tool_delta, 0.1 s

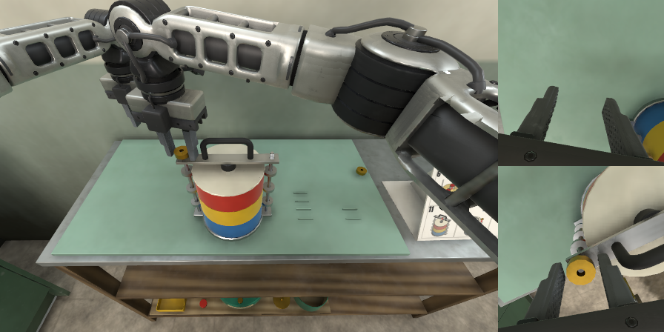R -130 284 314, 0 100 0, 97 0 -25, 38. L -262 325 469, 0 100 0, 98 0 -17, 50. Base. Head 0 46. Camera 518, 0 72 69, 100 0 0

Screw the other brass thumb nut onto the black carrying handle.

R500500499500500500506 L500500500 B500500500
